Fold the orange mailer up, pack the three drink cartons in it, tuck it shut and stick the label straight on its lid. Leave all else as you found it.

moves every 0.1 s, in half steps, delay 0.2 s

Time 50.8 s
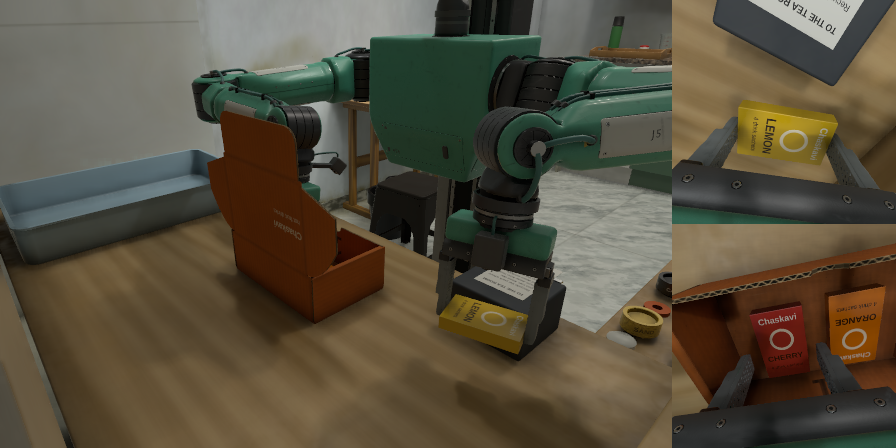C524 R475591433490599491565500424069e431538516 L540581364492599488583500444093e636524381

R465436548498472495500 L452428589501510498500e444460490
R443462569497462492500 L438450591501510498500e429458488
R431480582495452491500 L425470592500510500500e410460488
R429488587493448491500 L419482592500510500500e402462490
R431488588495448491500 L418486594502510501500e393462497
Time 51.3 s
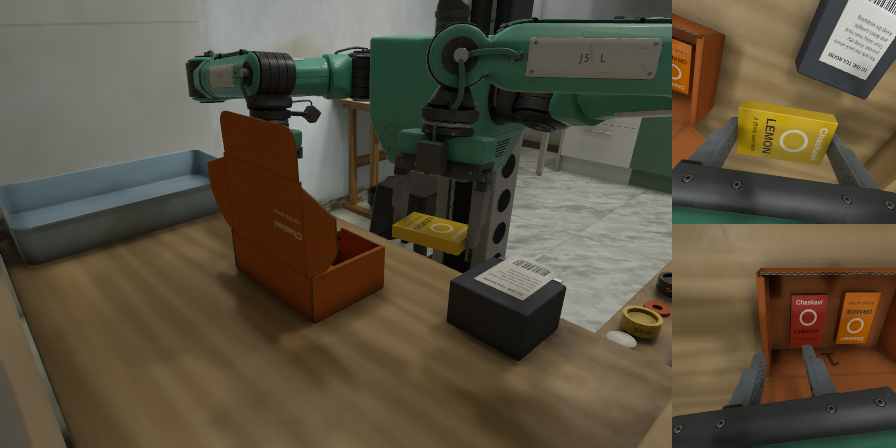C524 R464576446498599486584494446040e422533535 L525565387492599489578499437093e620513378

R433486583497450492500 L416490593502510501500
R438488576497454492500 L417496589500510500500
R450492564496462494500 L415516579500512500500
R462494549498470495500 L415538569502512501500e391498513
R480496526499484497500 L419556555501510503500e396510515
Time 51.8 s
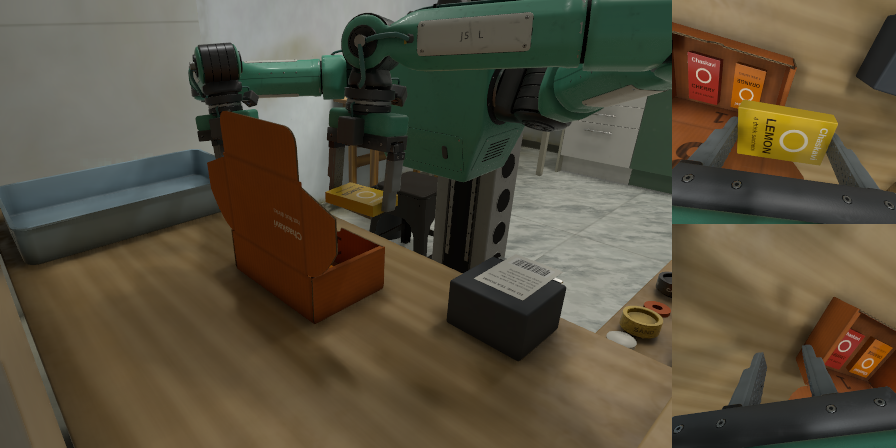C524 R447573467512598483598486486040e417538563 L501565410491599489571499430093e591505379

L425560545501508503500e404520517
L438554535501508503500
L452542526499506502500
L474522515
hold
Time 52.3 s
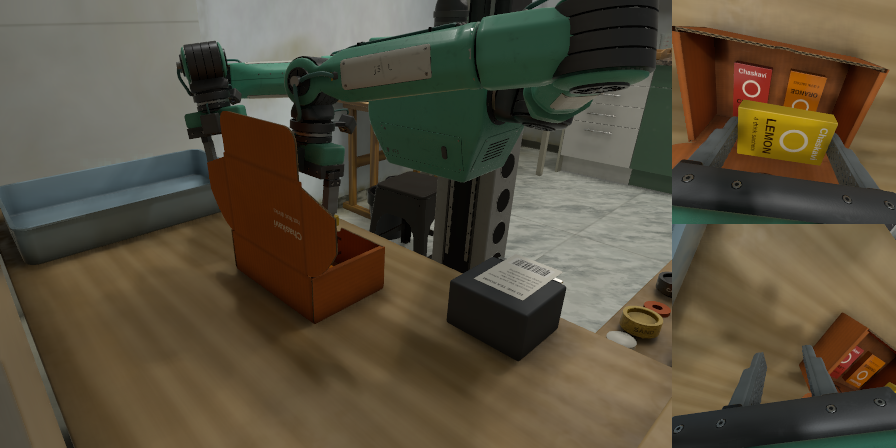C524 R444573470514598484599485493040e417538567 L482579422490599491566499424093e568509383

hold
hold
R502498501
hold
L503498499
L503498497
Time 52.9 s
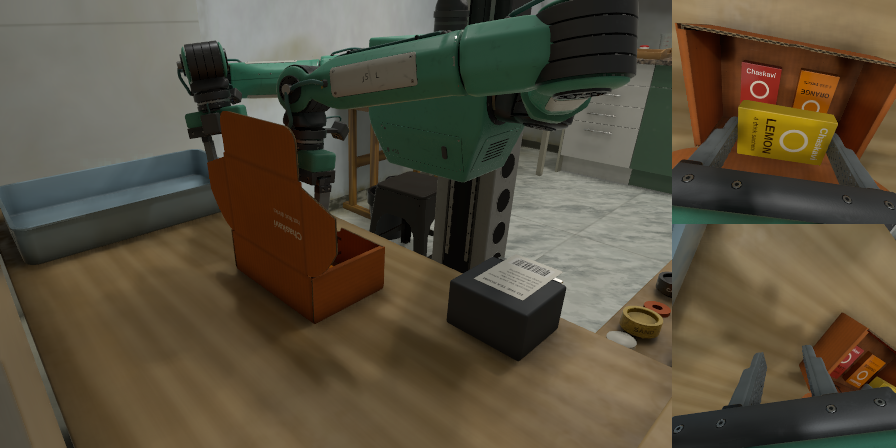C524 R444573470514598484599485493040e417538567 L481580422490599490565499424093e566509383

hold
hold
hold
L502528501
L504556502
L504566502e486532496
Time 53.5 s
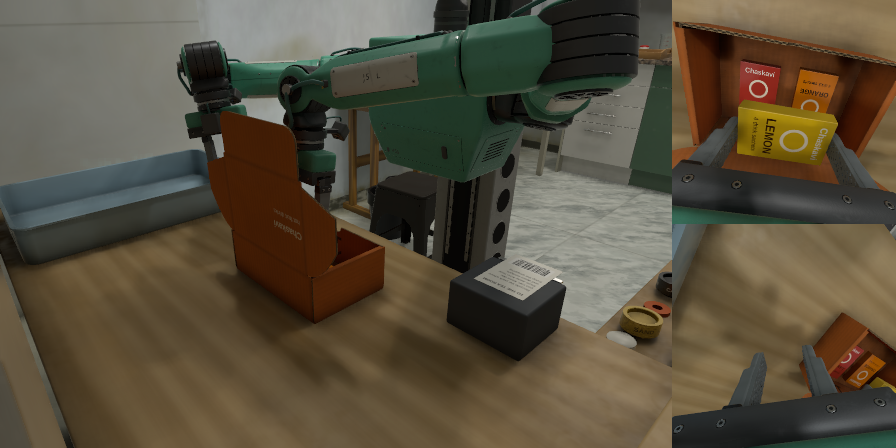C524 R444573470514598484599485493040e417538567 L481580422490599490565500424093e566511383

L502560501e488528497
L502550501e490526498
L504540502e489524500
L502528501e494520498
L502522501e494514500
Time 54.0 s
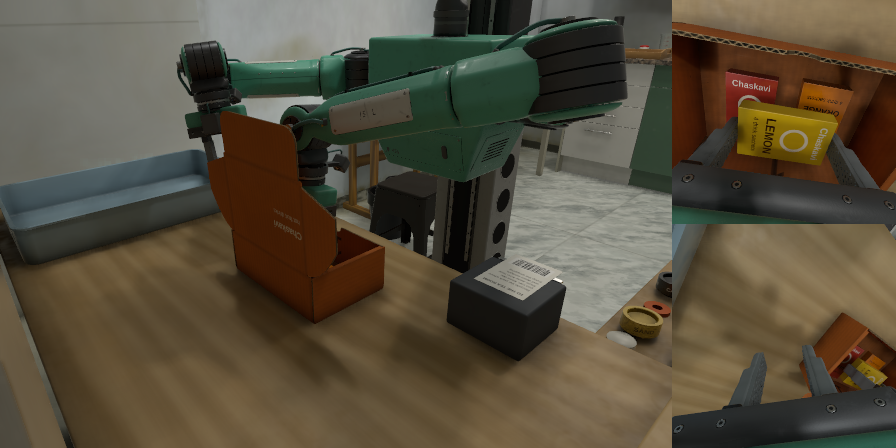C524 R444573470514598484599485493040e417538567 L481596422490599490565499424093e564518382

hold
L502502501
hold
hold
L502498501500500500513
L502492501
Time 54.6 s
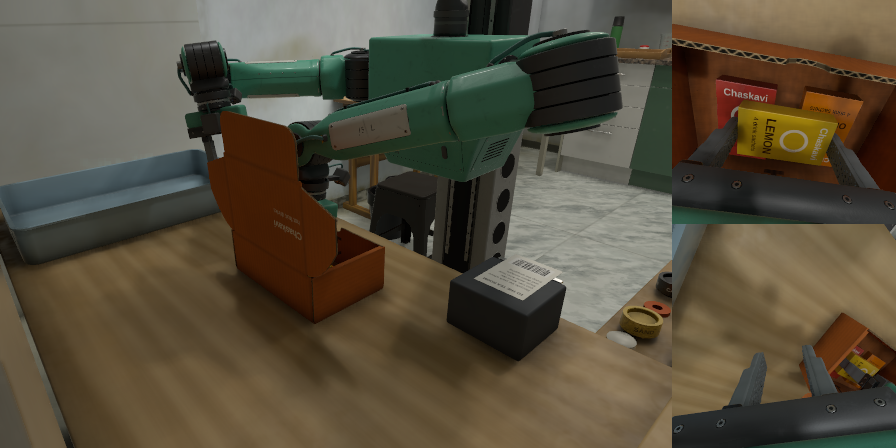C524 R444573470514598484599485493040e417538567 L481601422490599490565499424093e563519382

L504466502
L505436504
L505422504
L505420504e511462505
L506432502e511466505
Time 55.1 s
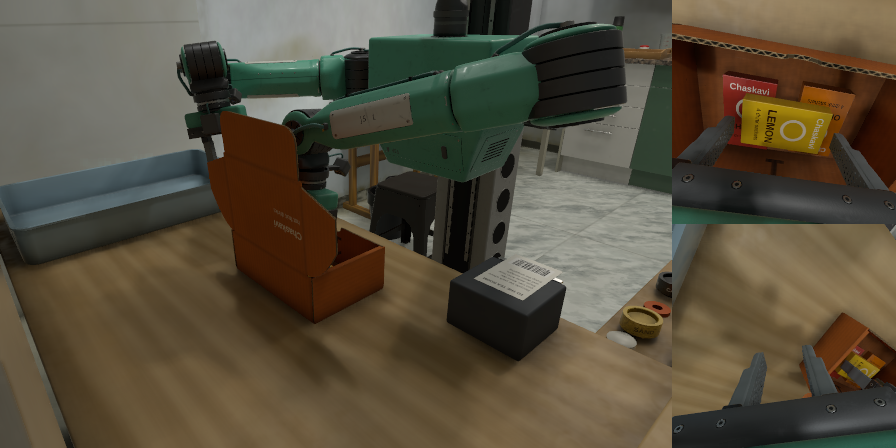C524 R444573470514598484599485493040e417538567 L482592422490599490565499424106e565514382

L504446502e507474505
L504470502
hold
hold
hold
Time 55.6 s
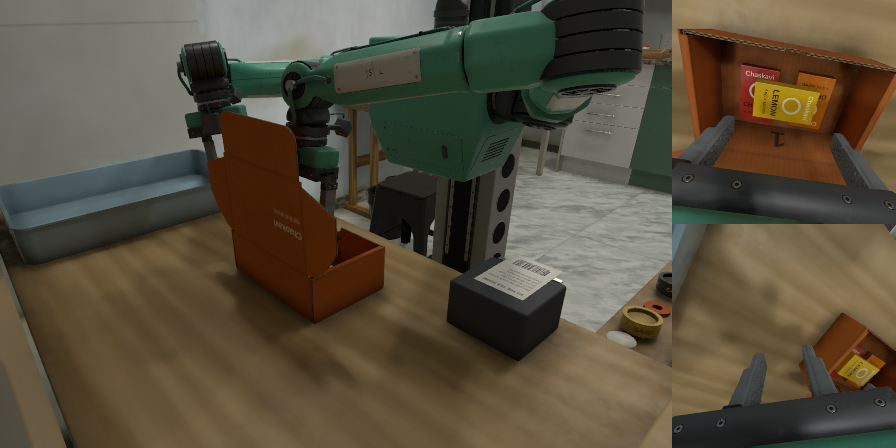C524 R444573470514598484599485493040e417538567 L482578423490599491565500424106e567508383

B496499500
B485497499
B469494498
L506492507 B455491497
B448489497
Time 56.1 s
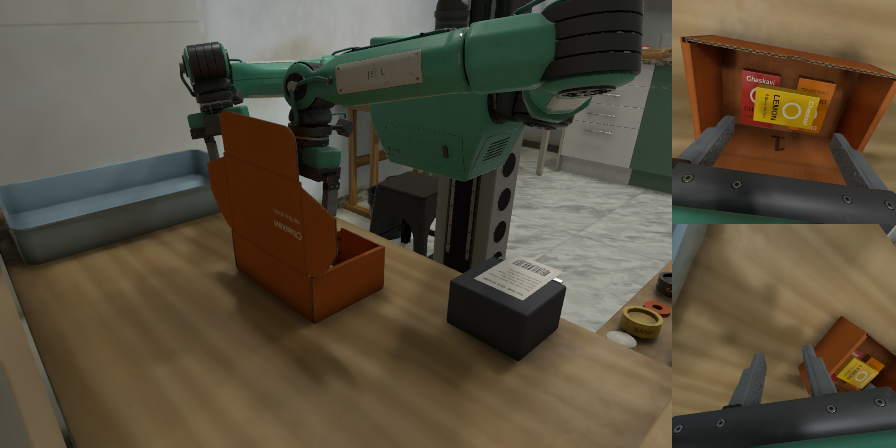C524 R447573475514598484599484493040e421538573 L485579427490599491565500424106e571508388

B448489497
B454491497
B466493498
B482496499
hold
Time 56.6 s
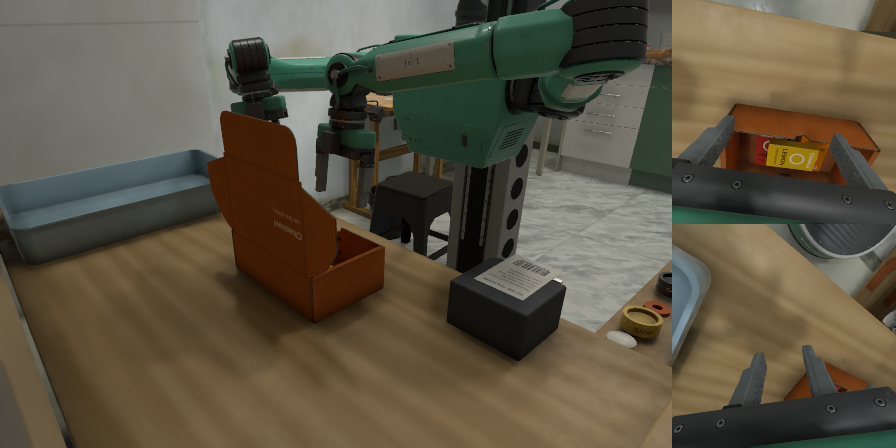C524 R463572498514598483599485492040e437538595 L500578450489599490564499423106e585508409

hold
hold
hold
hold
hold
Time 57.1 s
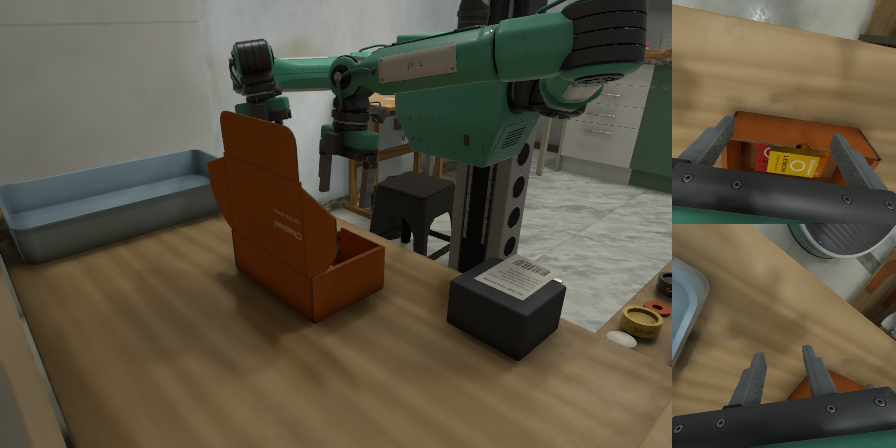C524 R463573498514598484598485492040e437538596 L501578450490599491564500423106e585508410

hold
hold
hold
hold
R502494501 L502494501
R502484501e499488497 L502486501e498490499
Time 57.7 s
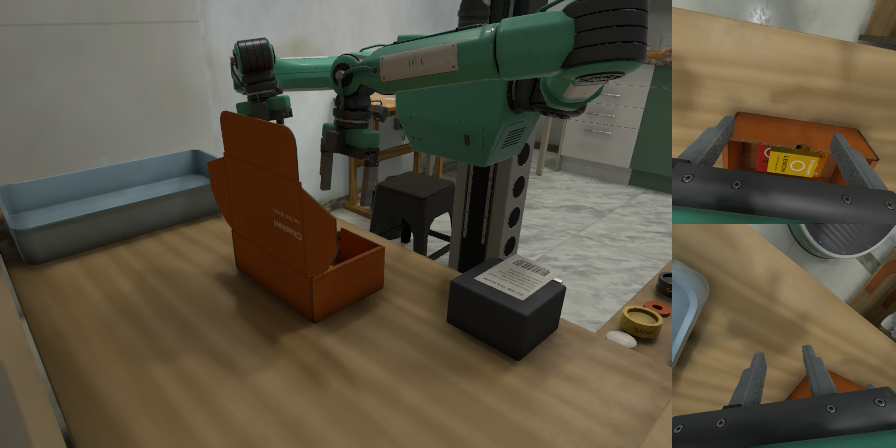C524 R463573498514598484599485492040e437538596 L501578451490599491564500423106e585508410

R502472501e499474497 L502472501e498474499
R502460501e499462497 L502458501e497462501
R504450502e500458496 L502450501e499460502
R502452501e500462496 L502452501e500464500
R502458501e500464496 L502458501e498466499
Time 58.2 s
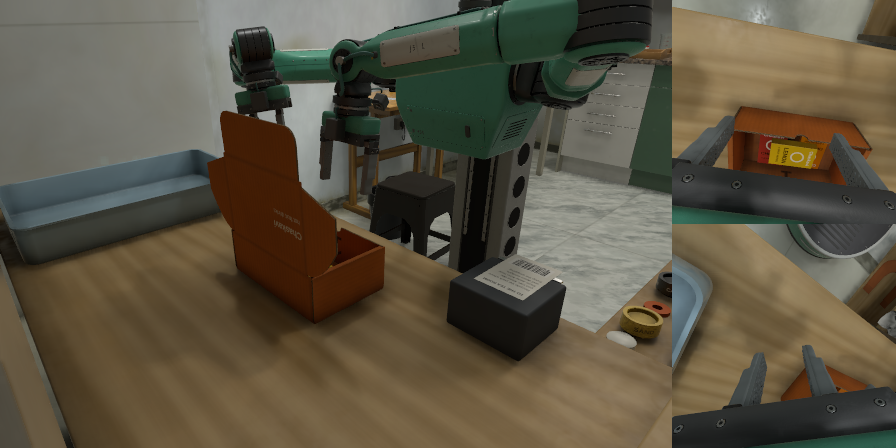C524 R463564498514598484599485492040e437530596 L501570450490599491564500423106e586501410

R502460501e500464496 L502462501e498464499
R502462501e499464497 L502462501e498464499
R502460501e499464497 L504460502e498464499
R502458501e499462497 L504458502e498464499
R502456501e500460496 L502458501e498462499
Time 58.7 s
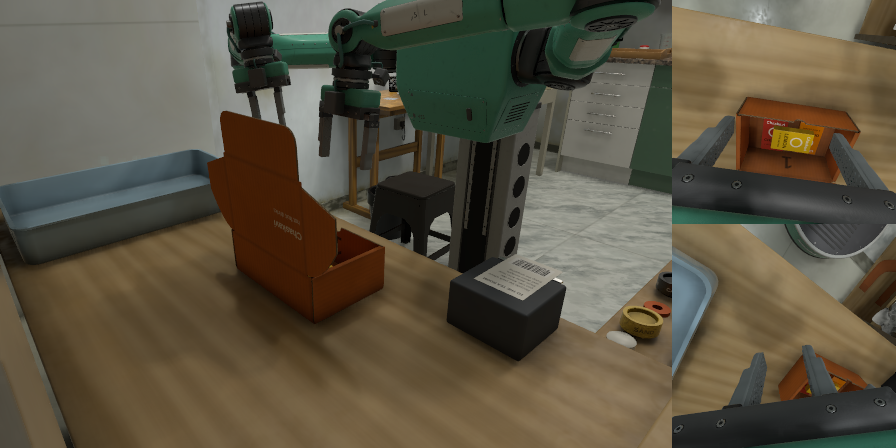C524 R463554498514598484599485492040e437520596 L501559451490599491564500423106e586490410

R504460502e499460497 L502460501e497462501
R504464502e499464497 L502464501e497466501
R502466501e500470496 L502466501e498470499
R502464501e500468496 L502464501e496468498
R502458501e500462496 L503458499e498462499
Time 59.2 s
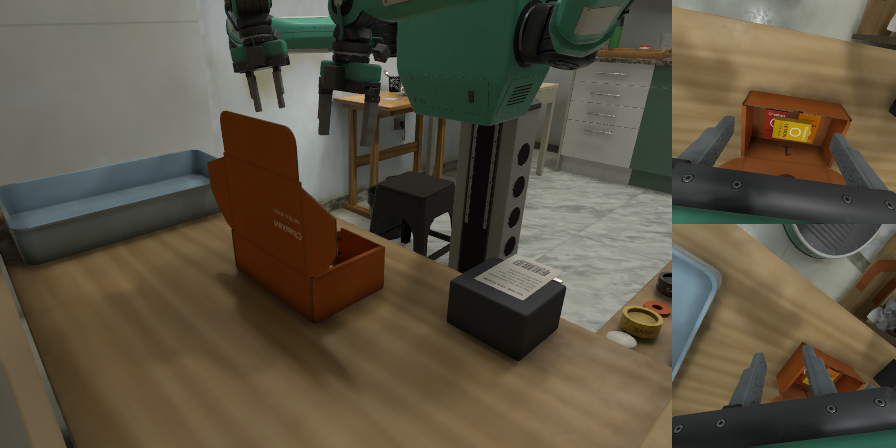C524 R463543498514598484599485492040e437510596 L501549451490599491564500423106e586480410

R502460501e499460497 L504460502e498462499
R502468501e501464498 L504468502e496466498
R502482501e501478498 L502482501e496482498
Le496496500
hold
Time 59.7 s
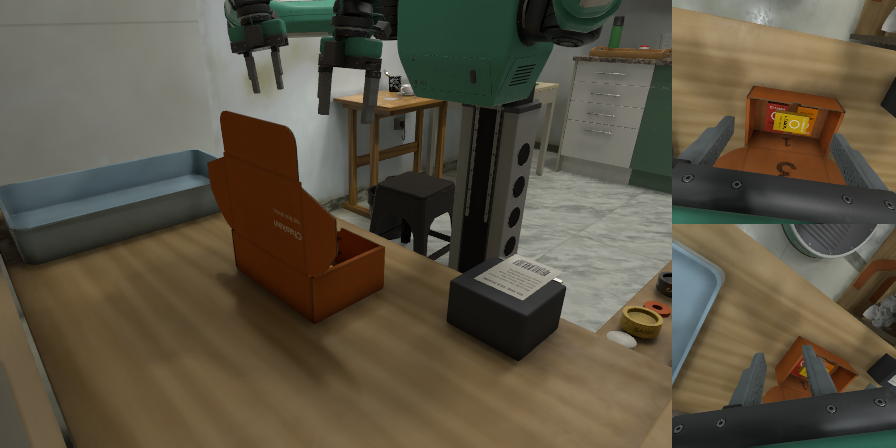C524 R463535498514598484599485492040e437500596 L501540451490599491564500423106e585471410

hold
hold
hold
R486512466491484501500 L510504461504516502460
R466528430483470499500 L518510421506532502460
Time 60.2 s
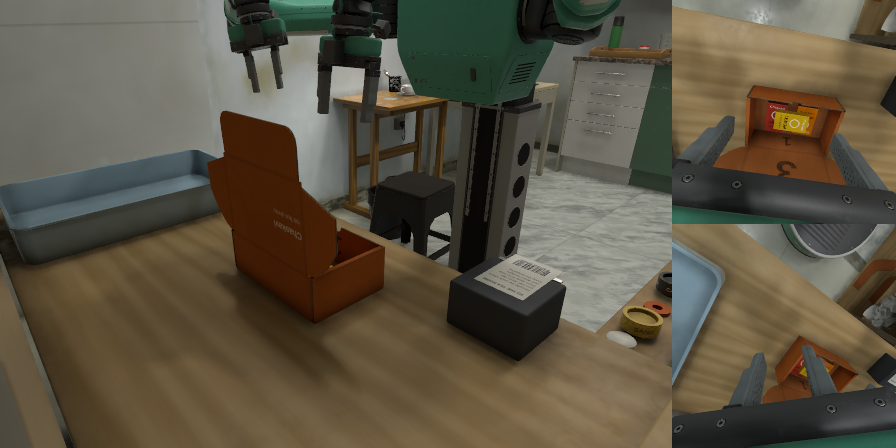C524 R463535498514598484599485492040e437500596 L501541450490599491564499423106e585471410

R456538404478460500500 L524516391509542504460
R449542392476454501500 L526518381509546504460e579538472
R448544392473452502500 L528518380509548504476
R448540396471454501500 L528514382507550503500
R446536400472454504500e519528417 L528514382507550505500
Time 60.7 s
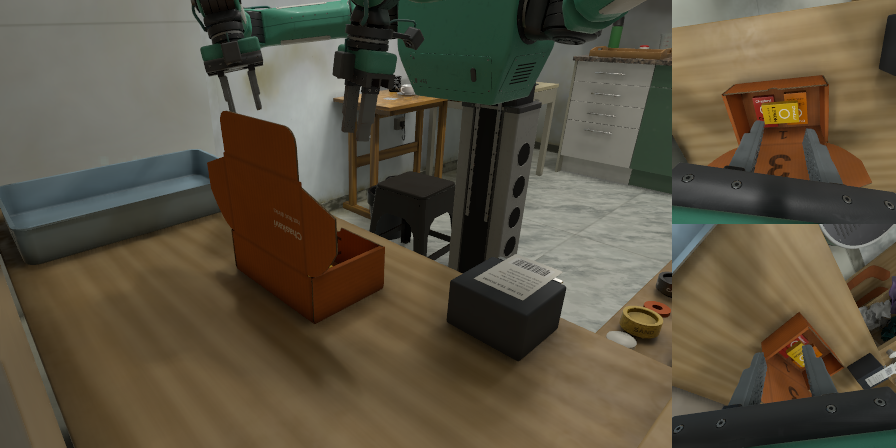C524 R451545474523593472594486531040e439510581 L506545423486599503532508405041e605481402

R448530407474456504500e523520412 L524514384508550506500
R455520421476464505500e524514421 L519514391508554512500
R464512442481474505500 L509514404505560519500
R478504469490486504500 L499510419505566530500
L487506432504570536500e486542498
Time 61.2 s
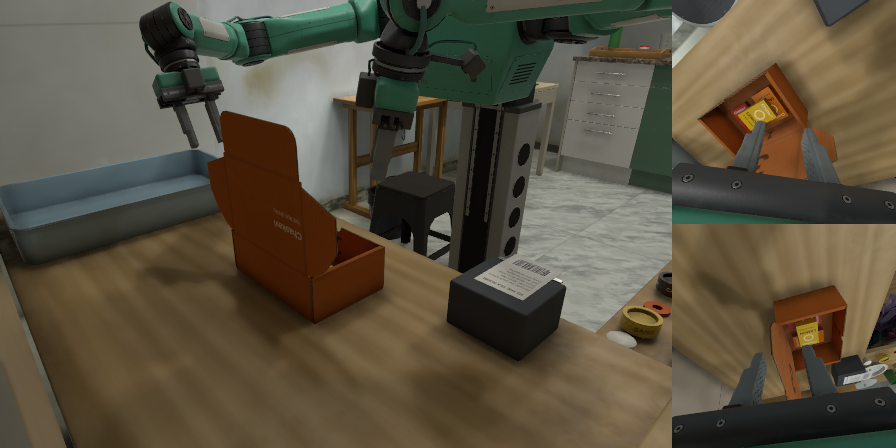C524 R438552451532587463577498564040e444515561 L512549393482597519482515403041e614491400

L473506439504566538500e461534501
L459506448503560536500
L448508459499546528500
L447508471496532520500
L466502488495518511500
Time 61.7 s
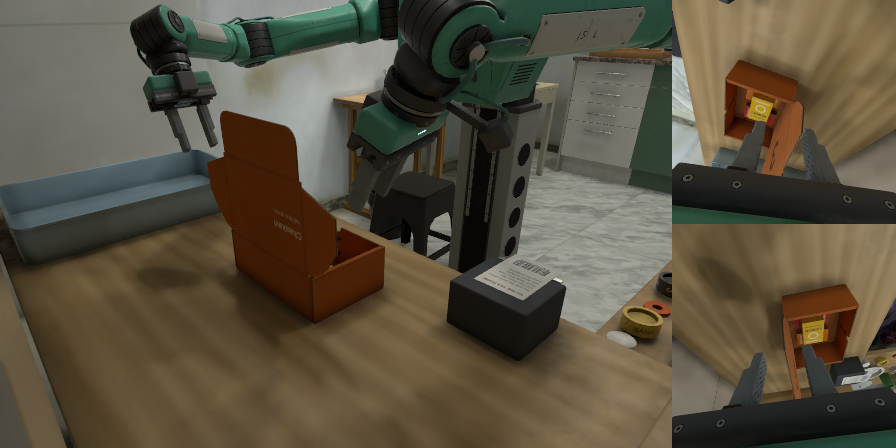C524 R437552449532587462576500565040e445515560 L504552376468587537430504429041e604500401

L489496500498506504500
hold
hold
hold
hold
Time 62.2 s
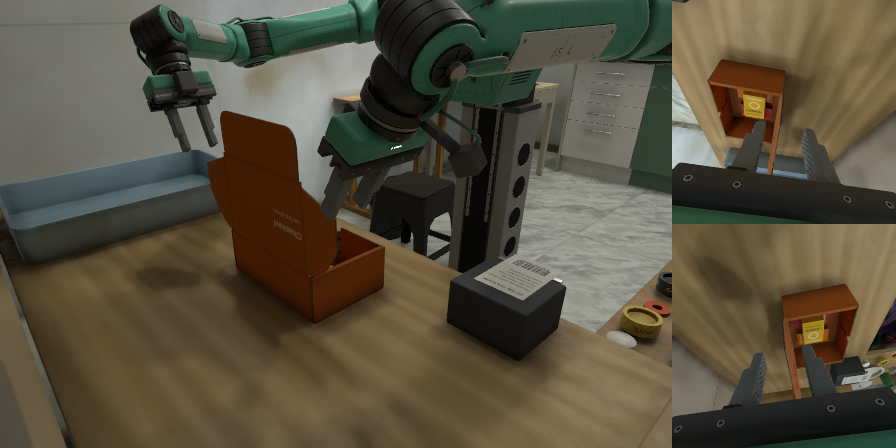C524 R437552449532587462576500565040e445515560 L500552374467586538424500435041e598502402

L500498504
L500496506
hold
R498498504
hold
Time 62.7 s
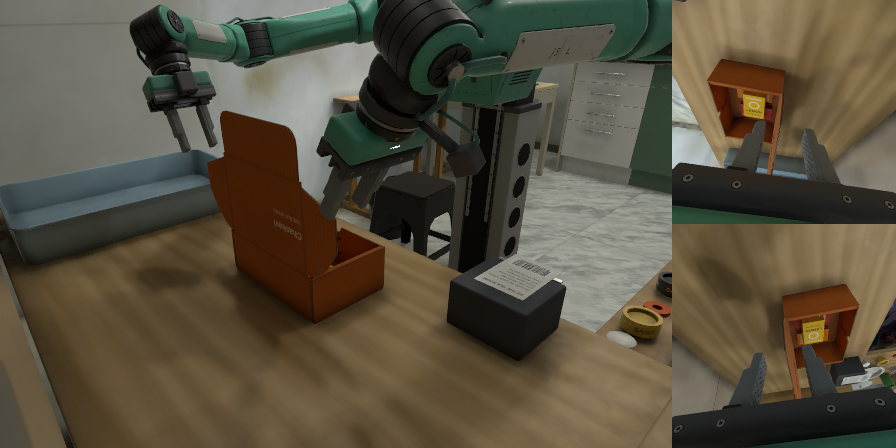C524 R437552449532587462576500565040e445515560 L500552374467586538424500435041e598502402

R501498503
R507506499 L499506508
R517522490 L498520521
R524536484 L495536528
R523544481 L488544528
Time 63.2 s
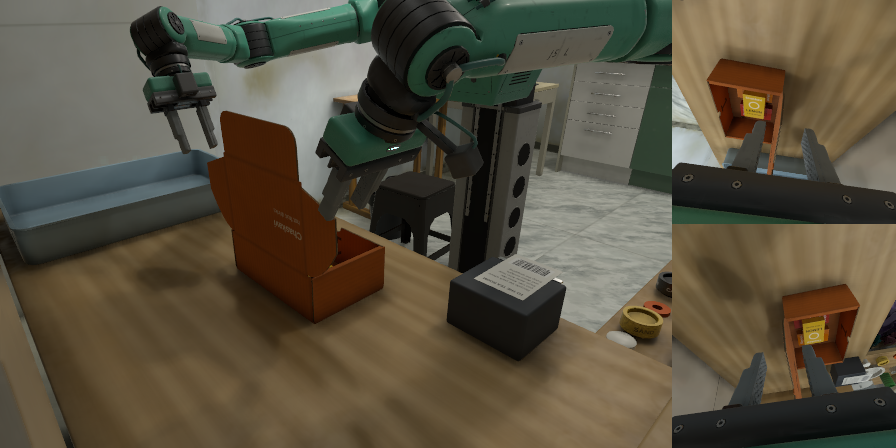C524 R438555448532587462576500565040e445516559 L499555376467586538424500435041e598503402

R520544482500500500490 L485546526501500498490e475522507
R520544484 L484542524e473516508
R514534488500500500486 L488534519500500500490
R509520493 L495518513
R505506498500500500475 L497506507499500502475
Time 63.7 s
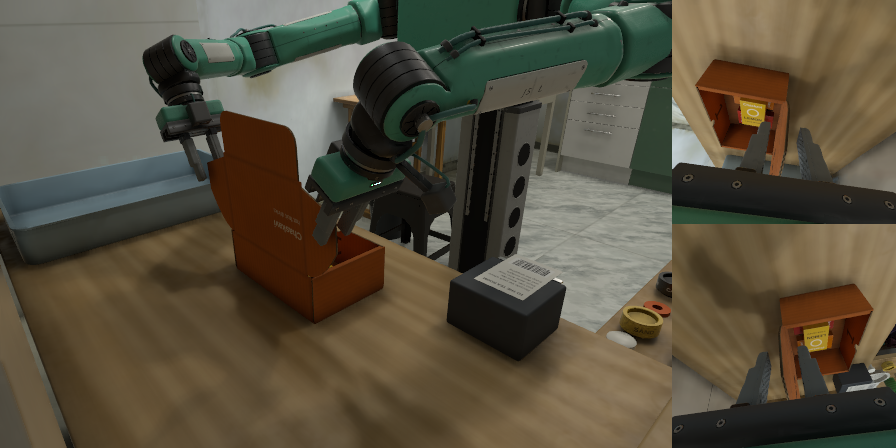C524 R443566443533587463576499565025e448521554 L496566382468587539424501435025e596508403

hold
R501498503
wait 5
R503498503
hold
hold
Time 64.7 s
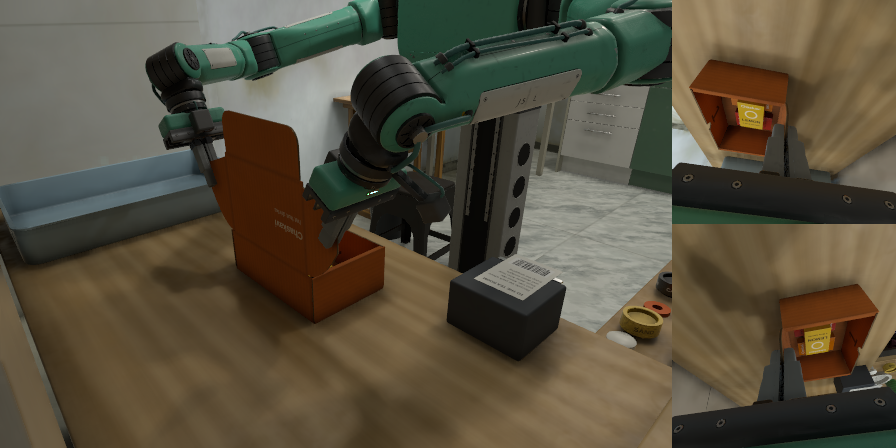C524 R444567442533587463576500565002e449522554 L495567382467586538424500435002e596508403

hold
R512500512492518508500 L514500514492480508500
R524502521486540514500 L524502525488460514500
R536504523484556513500 L530504536491444516500e604490485
R537504520487566505500 L526504537496436514500
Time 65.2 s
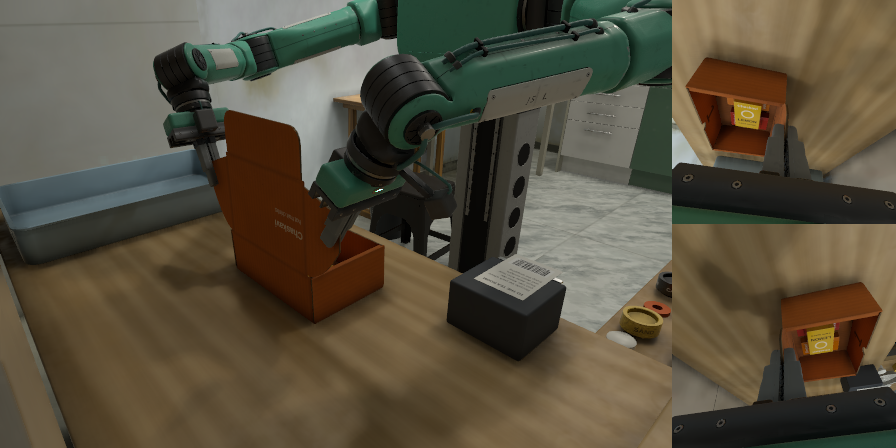C524 R446568444522586454584507554002e446523562 L497568384458586529435493425002e607508401

R536504513489568500500 L518504536502434510500
R534504507490566498500e501510509 L511504535505434509500
R533506503490562498500e506514492 L508506538505436509500
R535506499489560500500 L505506539505440509500e514520502
R538506498487562499500 L502506542506440511500e508566506
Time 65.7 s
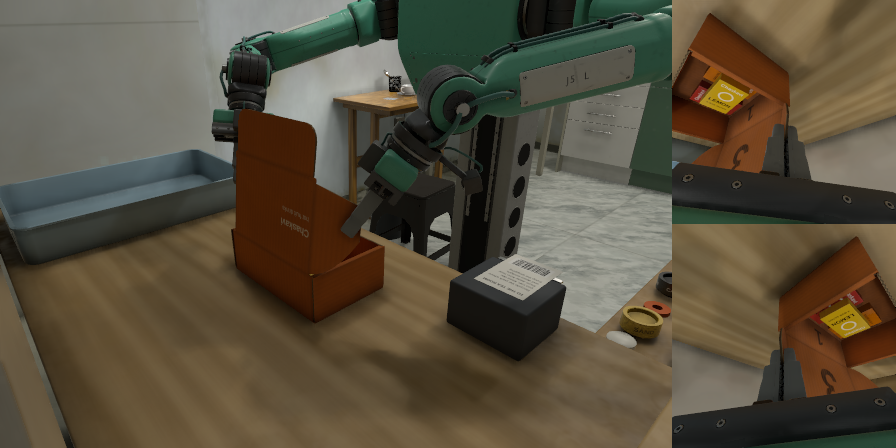C524 R455569448488580442599511495002e444526571 L502569392441581496491488401002e624502400

R540508493486566498500 L498506540507436514500e494582508
R538508486483568499500 L492506540508432516500
R536508482483568499500 L486506540508432518500
R534508481484564498500 L482506538508438516500
R529508482484558498500 L481506535508444516500
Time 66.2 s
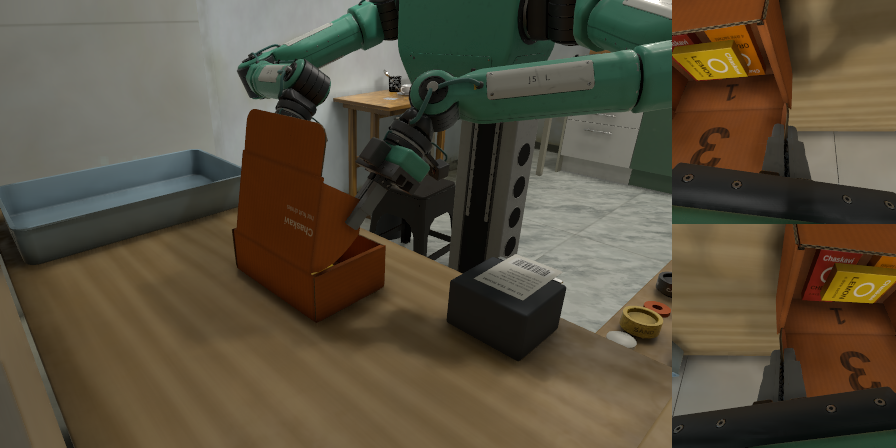C524 R464570446454573450577504436002e452537558 L501571401444573461553495415002e622519401

R525508487482544501500 L485508531506456518500e447538513
R519514495483522510500 L494512524498478521500e478530510
R516518502483506519500 L502516520489494521500e505530509
R517522507482500523500 L505520519484502524500e518534510
R515524506483496525500 L506522518482506523500
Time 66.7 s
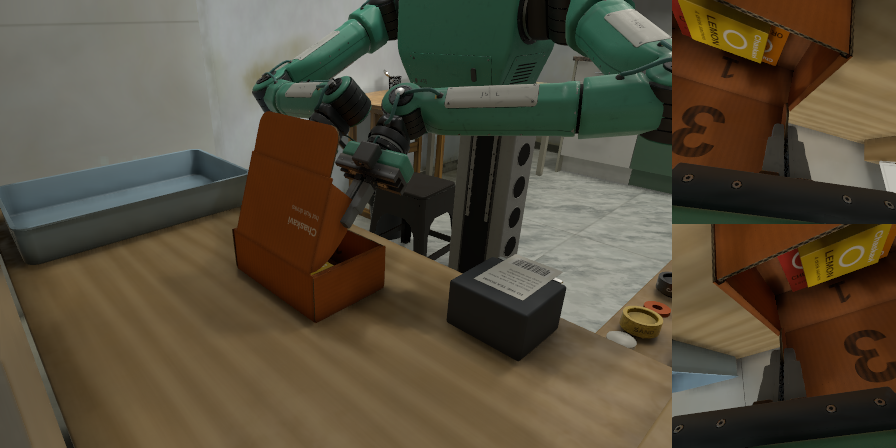C524 R469573444434562457550492414002e461546549 L500574406448561440579506439002e613529404

R512524507485492526500 L507522514481510520500
R507524509488486528500 L508522512480514518500
R504524512496476531500e485498526 L510520506474524511500
R501520513503474529512e478488526 L511518505474526504500
R502510510505482519500e485490515 L506510507487518501500
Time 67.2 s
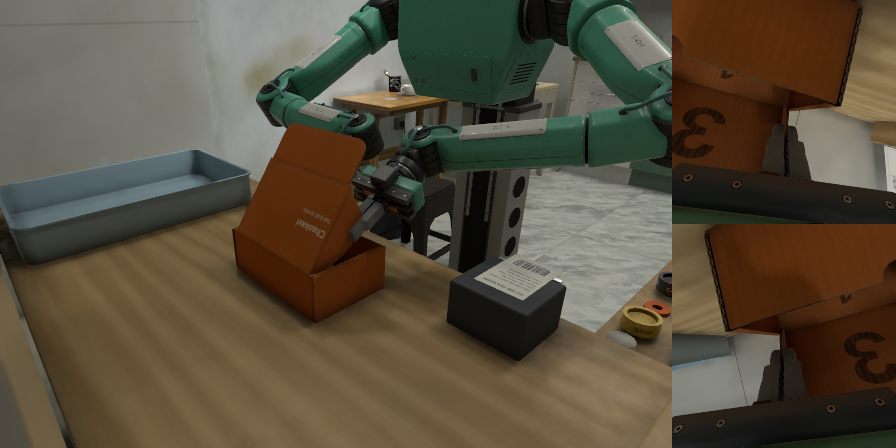C524 R470579446426537443558493419002e461550555 L503580407434537434572506431002e621537407

R506500511e493494506
R516492518
R529486525 L500500504500502500500
R536482532
R530476538
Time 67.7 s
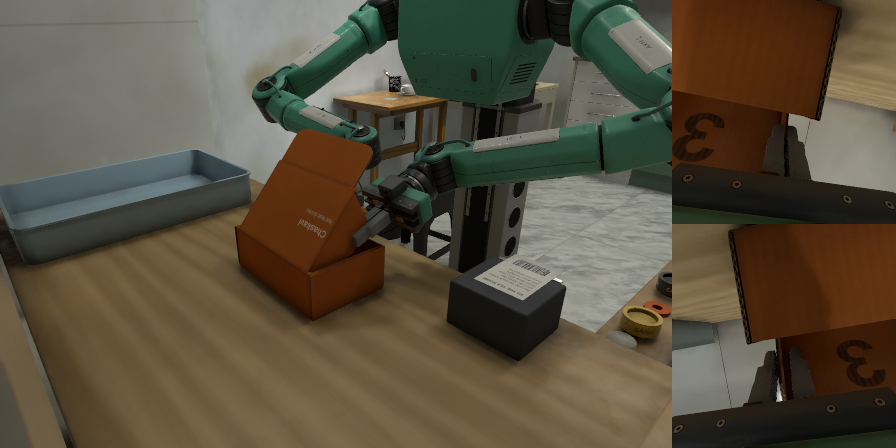C524 R474580450428532439565500424015e459549558 L503581408428532438566502425002e624537407

R499470543e480486528
R478462543510494502516e464462535
R481450540539482505500e452432526
R495442539564472507500e452410512
R503438534573466507500e456396501
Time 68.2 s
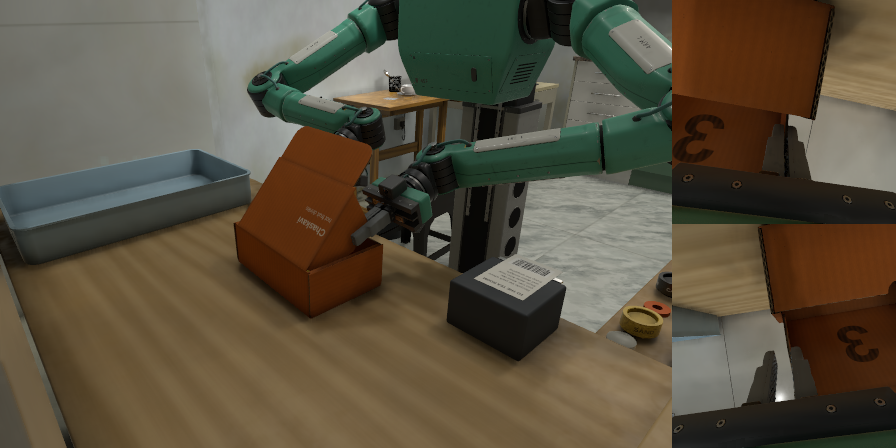C524 R474571461431539438569510429030e452542564 L503581408428532438566501425002e624537407

R501438529573462507536e465392496
R496438514570456503500e472390495
R493436497569452496500
R490434483565448490500
R490434472561446489500
